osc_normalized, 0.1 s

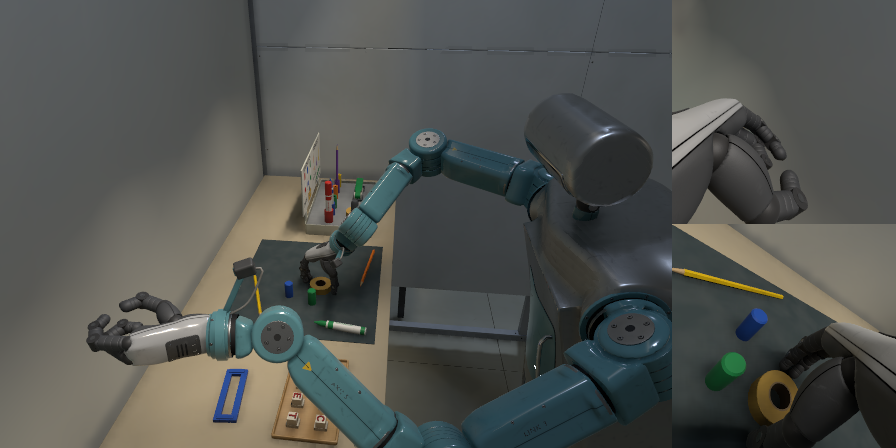R 630 -226 17, 0 0 -100, 86 -50 0, 72, tips 15 3 124, 21 90 125, 4 90 125. L 816 310 357, 90 -43 6, -43 -90 2, 7, tips 18 -31 106, 18 -63 108, 6 -44 74. Base. Camera 457 770 776, 11 -86 -50, -99 -13 -1

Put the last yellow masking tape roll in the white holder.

[0.000, 0.000, 0.000, 0.000, 0.000, 0.000, -0.48, 0.000, 0.010, 0.000, 0.000, -0.007, 0.000, -0.001, -0.008, 0.000, 0.000, 0.000, 0.000, 0.000, 0.000, 0.000, 0.85, 0.000, 0.000, 0.000, 0.000, 0.000, 0.000, 0.000, 0.000, 0.000, 0.000, 0.000, 0.000]
